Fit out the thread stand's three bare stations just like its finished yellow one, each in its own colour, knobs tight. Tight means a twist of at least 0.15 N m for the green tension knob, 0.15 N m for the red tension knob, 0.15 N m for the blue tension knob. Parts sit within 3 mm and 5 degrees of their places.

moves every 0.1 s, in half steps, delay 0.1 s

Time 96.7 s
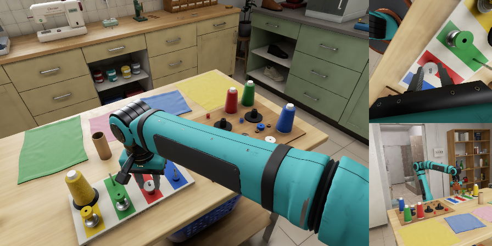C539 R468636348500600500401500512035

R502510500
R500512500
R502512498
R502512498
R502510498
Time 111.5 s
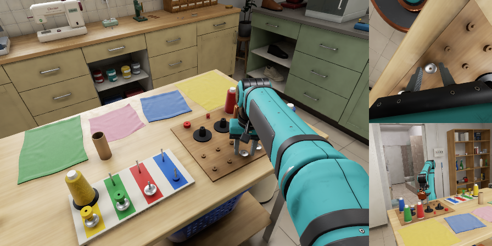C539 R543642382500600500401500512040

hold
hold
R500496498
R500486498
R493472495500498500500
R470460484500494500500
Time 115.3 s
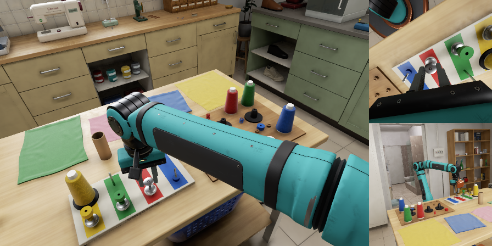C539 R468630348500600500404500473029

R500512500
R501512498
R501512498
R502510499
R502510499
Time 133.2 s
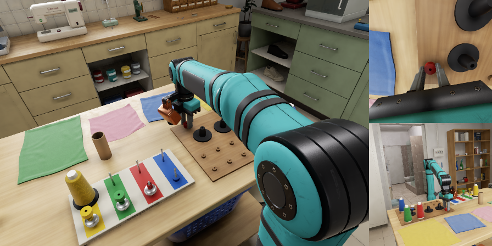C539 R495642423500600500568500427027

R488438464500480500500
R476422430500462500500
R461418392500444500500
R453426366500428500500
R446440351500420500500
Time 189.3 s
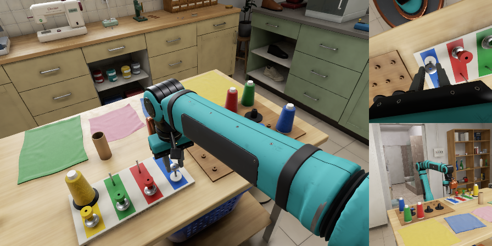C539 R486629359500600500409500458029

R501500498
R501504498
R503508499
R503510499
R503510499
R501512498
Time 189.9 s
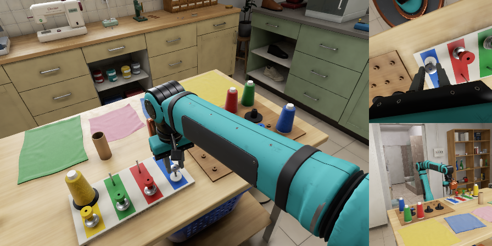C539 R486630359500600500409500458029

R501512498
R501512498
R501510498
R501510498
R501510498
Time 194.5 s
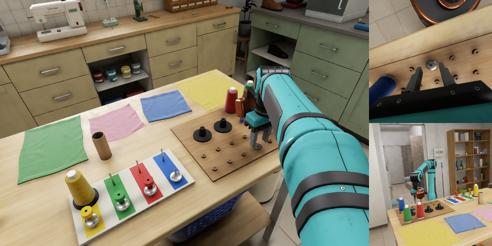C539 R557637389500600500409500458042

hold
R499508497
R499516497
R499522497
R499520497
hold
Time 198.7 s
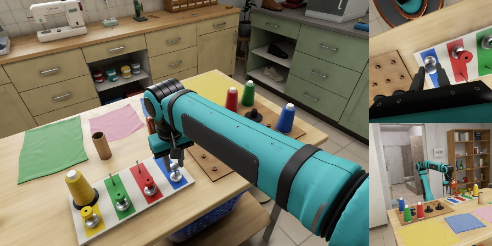C539 R486629359500600500409500458029

R501500498
R501504498
R501508498
R503510499
R503512499
R503512499
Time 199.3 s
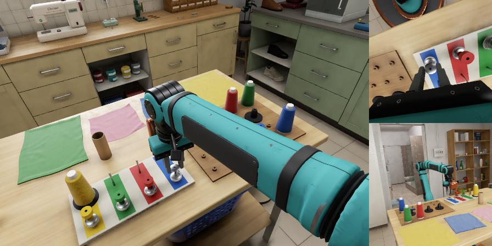C539 R486630359500600500409500458029

R501512498
R501512498
R501510498
R501510498
R501512498
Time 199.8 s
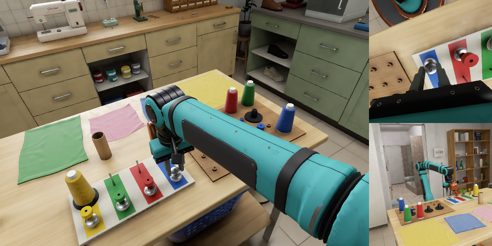C539 R486633359500600500409500458029

R501512498
R503512499
R503512499
R503512499
R501512498
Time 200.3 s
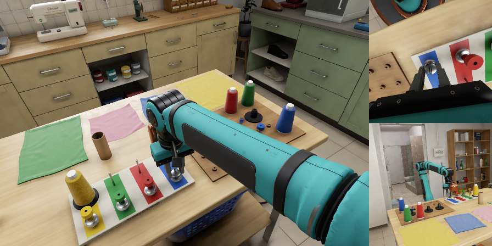C539 R486636359500600500409500458029

R501510498
hold
hold
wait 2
R501500498500500500512
hold
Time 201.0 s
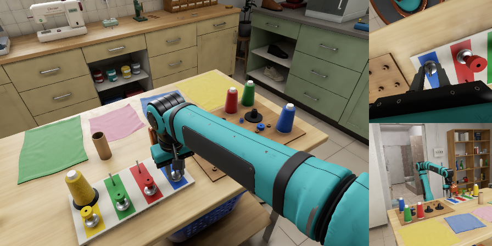C539 R486638359500600500409500458029

hold
hold
R503494499
R502478501
R506458507
R515432529
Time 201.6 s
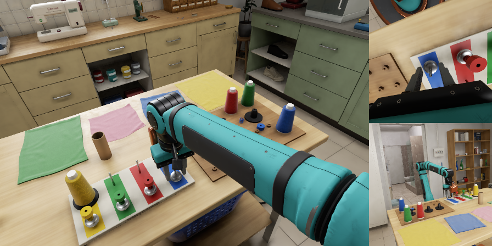C539 R486637359500600500409500458041

R530418560
R548424597
R563444628
R572470645
R574492650
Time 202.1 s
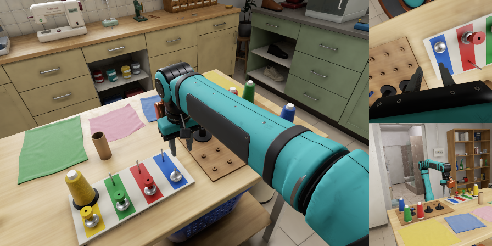C539 R493623373499600500409499459041

R572510645
R566520631
R554526604
R540526576
R526524545
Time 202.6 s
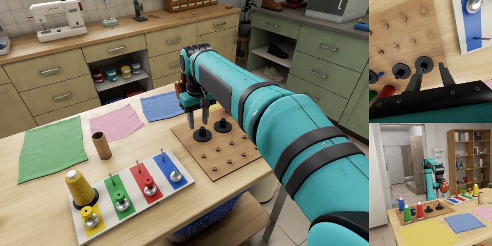C539 R507624402499600499409499459041

R515520525
R507518510
R501516503
R500512500
R501508498
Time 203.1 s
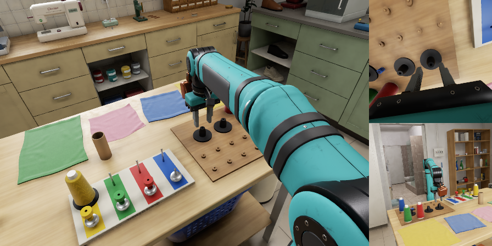C539 R510629409500600500409500458041

R501504498
hold
hold
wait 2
R499508497
R499518497
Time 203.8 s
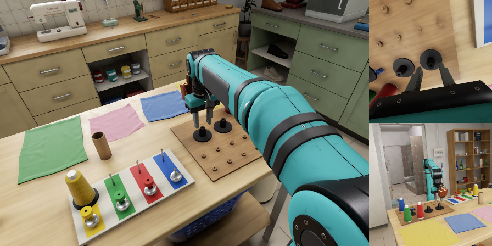C539 R510631409500600500409500458041

R499534497
R499544497
R499542497
R499532497
R501516498
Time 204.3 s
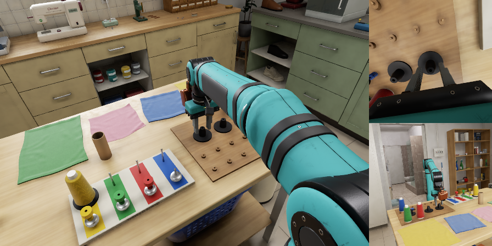C539 R510638409500600500409500458041

hold
hold
hold
R499498497500500500477
hold
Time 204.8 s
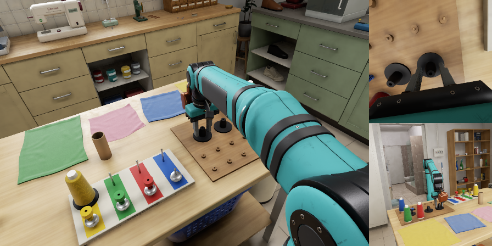C539 R510640409500600500409500458041

hold
hold
R501494498
R499482497
R494462493500500500490
R474436475500498500500
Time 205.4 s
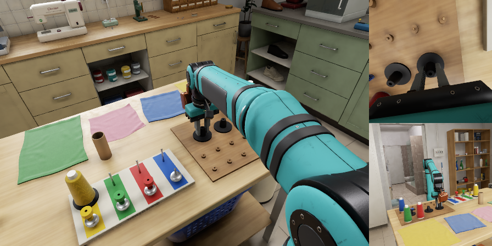C539 R510639409500600500409500458025

R446416454500494500500
R414414428500490500500
R393422412500488500500
R379438401499486502500
R372450394499486502500
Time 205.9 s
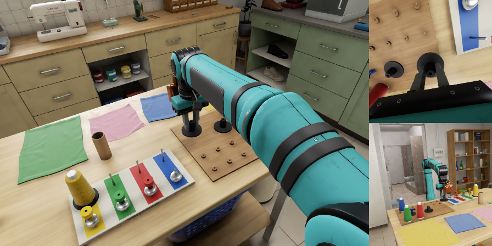C539 R498624399501600500411501454025

R371460394499486502500
R375470397499486502500
R388482407499488502500
R404492419499490502500
R423500435499492502500
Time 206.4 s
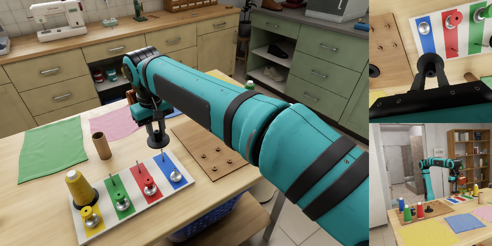C539 R471616378501600501416501446025

R441506448499494502500
R459510464499496502500
R471514475499496502500
R482514485
R490516490
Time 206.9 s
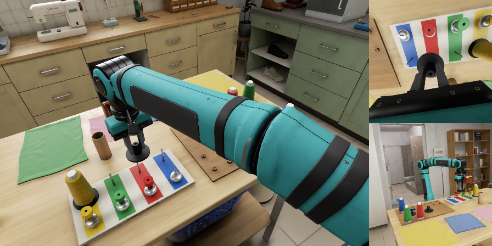C539 R459618367500600501419501442025

R496516495
R500516497
R501512498
R501508498
R501504498
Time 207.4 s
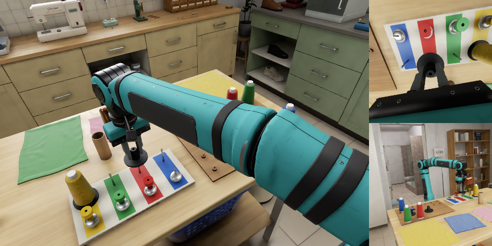C539 R457622366500600500419500441025

hold
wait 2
R501498498
R501502498
R501506498
R501510498
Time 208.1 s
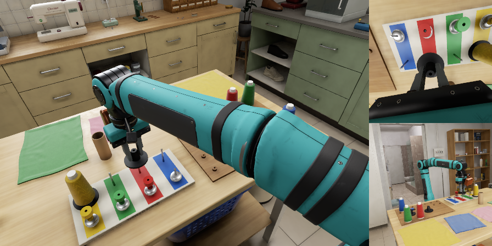C539 R457623366500600500419500441025

R501512498
R501512498
R501512498
R501510498
R501512498
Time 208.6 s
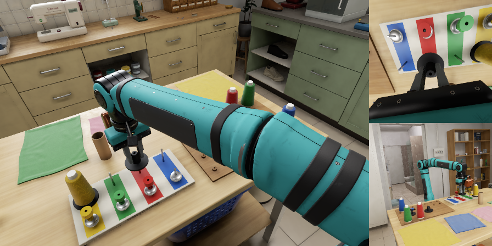C539 R457626366500600500419500441025

R501512498
R501512498
R503510500
R503510500
R501510498
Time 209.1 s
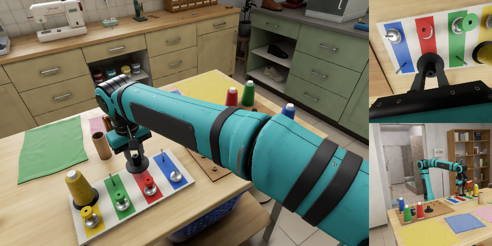C539 R457628366500600500419500441025

R501512498
R501512498
R501512498
R501512498
R501512498
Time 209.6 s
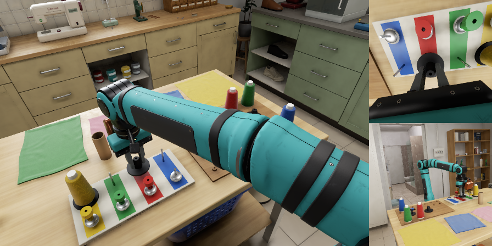C539 R457631366500600500419500441025

R501512498
R501510498
R501510498
R501510498
R501512498
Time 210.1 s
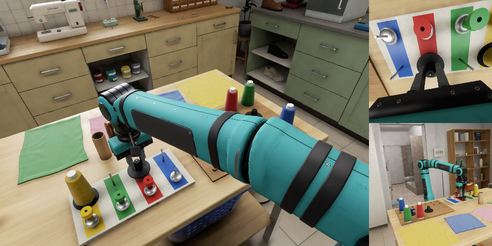C539 R457634366500600500419500441025

R501512498
R501512498
R501512498
R501512498
R501510498
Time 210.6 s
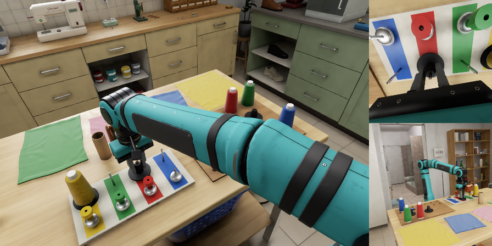C539 R457637366500600500419500441025

R501506498
hold
hold
R501500498500500500514
hold
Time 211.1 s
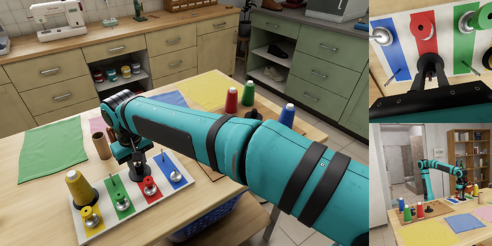C539 R457639366500600500419500441026

hold
hold
R502494501
R502482501
R501464498
R501440498
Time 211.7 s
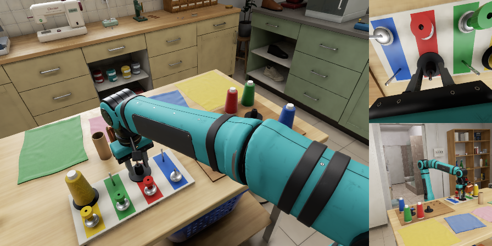C539 R457637366500600500419500441039

R506424502
R523426519
R547436541
R578446569
R603452593
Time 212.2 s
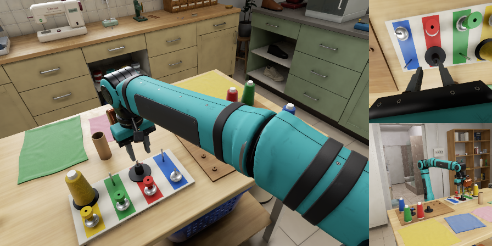C539 R462624371500600500419500441039

R620456607
R627462615
R629466616
R630470617
R630472617
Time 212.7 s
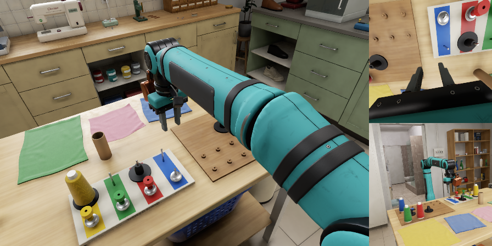C539 R486615394499600500419499441039

R632476618
R632478618
R632480618
R630482617
R630484617
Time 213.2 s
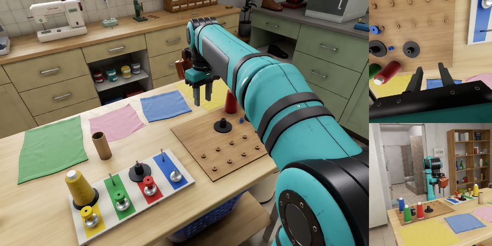C539 R514610419499600500419499441039

R625488613
R618492606
R600498587
R578502566
R551504545
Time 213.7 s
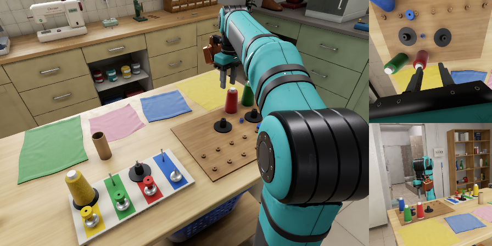C539 R538609441499600500419499441039

R530508527
R513512512
R506514502
R503512500
R501508498
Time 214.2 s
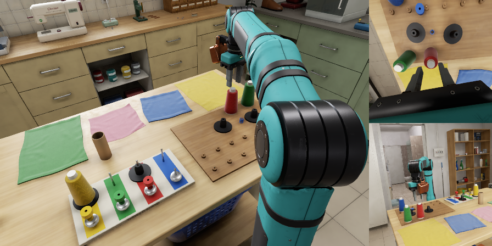C539 R543611446500600500419500441039

hold
R500500497
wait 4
R498496496
hold
hold
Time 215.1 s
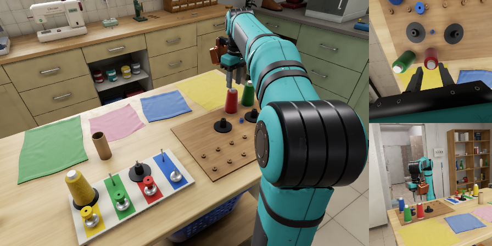C539 R543613446500600500419500441039

hold
hold
R500502497
R498510496
R498520496
R498526496
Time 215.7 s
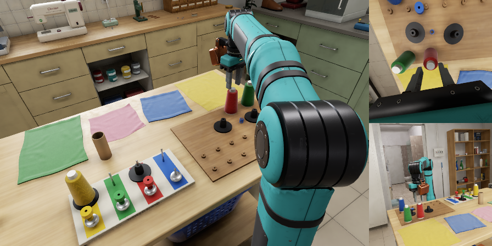C539 R543614446500600500419500441039

R498524496
R500518497
R500508497
hold
hold
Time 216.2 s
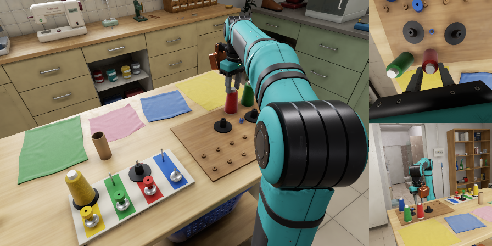C539 R543618446500600500419500441039

R500498497
hold
hold
R500498497500500500473
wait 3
R501488496
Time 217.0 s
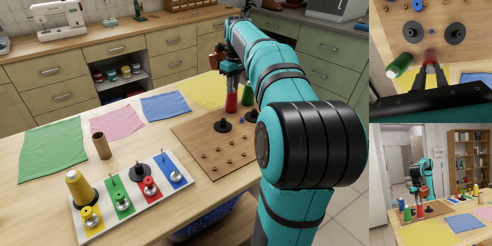C539 R543618446500600500419500441023

R499472494
R484448481
R458426459500498500500
R429416431500496500500
R404422408500494500500
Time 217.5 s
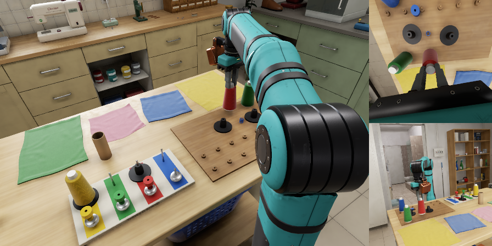C539 R539610442500600500419500441023

R388434392500492500500
R380448384500492500500
R377458382499492502500
R374466379500492503500
R374472379500490503500
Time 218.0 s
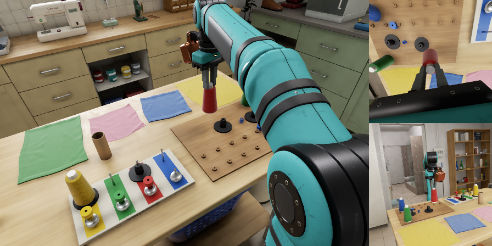C539 R515598420501600500423501436023

R373476378499490502500
R370482378499492502500
R371486377499492501500
R372490379499492501500
R374494380499492501500
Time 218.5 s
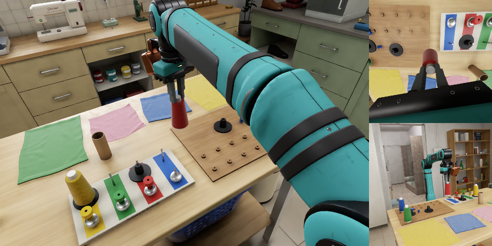C539 R487594395501600501427501431023

R381498387499492501500
R393504398499492501500
R411508414
R430510431500496503500
R447512448500496503500
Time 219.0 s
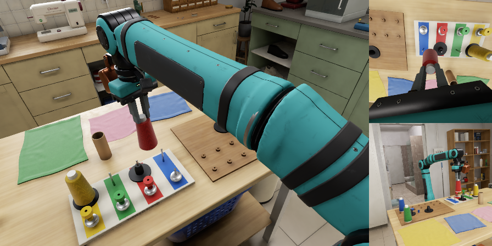C539 R464595373501600501431501428023

R461512462
R474514475499498501500
R482514484
R492514491
R497516494
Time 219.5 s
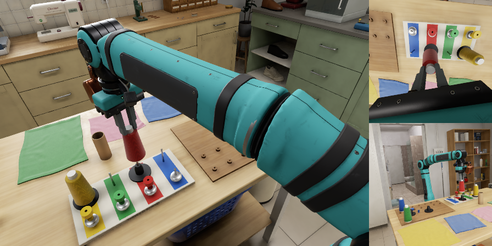C539 R457598367500600500432500427023

R500514497
R500510497
R501504499
hold
hold
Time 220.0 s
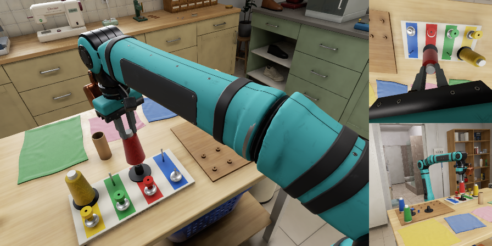C539 R457601366500600500432500426023

R501498499
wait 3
R501498499
R503498500
hold
hold
R501498499
hold
hold
R501500499
R500504497
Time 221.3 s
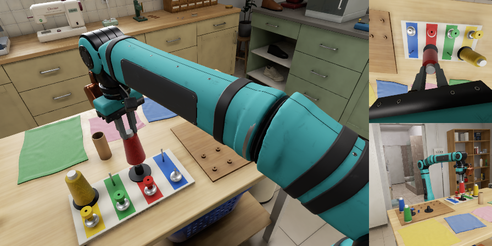C539 R457601366500600500432500426023

R500508497
R500510497
R501510499
R501510499
R501510499
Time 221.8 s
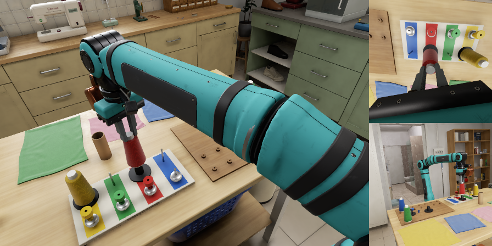C539 R457603366500600500432500426023

R501510499
R501512499
R501512499
R501512499
R501510499
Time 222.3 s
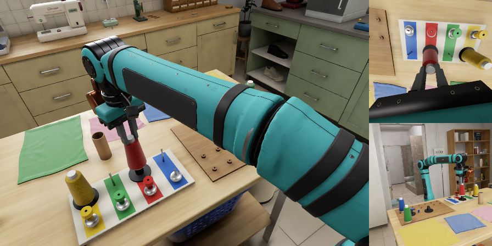C539 R457606366500600500432500426023

R503510497
R503510497
R501510499
R501510499
R501510499
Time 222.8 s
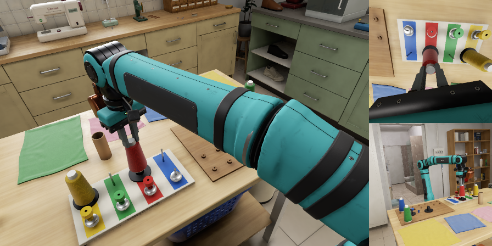C539 R457609366500600500432500426023

R501510499
R501510499
R501512499
R501512499
R501510499
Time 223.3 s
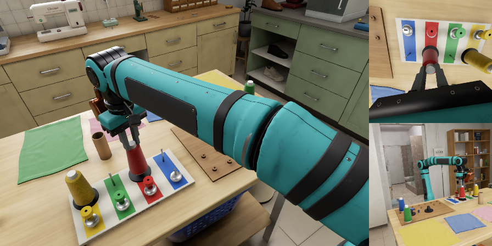C539 R457612366500600500432500426023

R501510499
R501510499
R501512499
R501510499
R501508499
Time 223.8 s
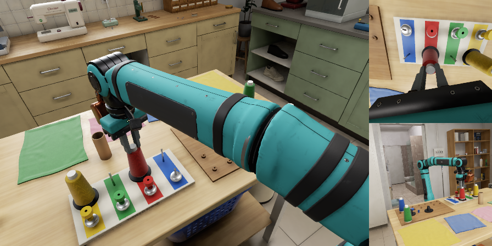C539 R457615366500600500432500426023

hold
hold
R501502499500500500510
R501502499500500500507
hold
R500500497
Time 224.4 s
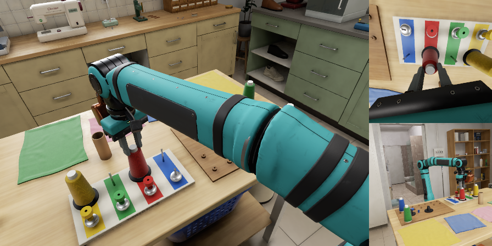C539 R457616366500600500432500426030

R500498497
R500484497
R504470499
R519458509500494500500
R541458524500486500500
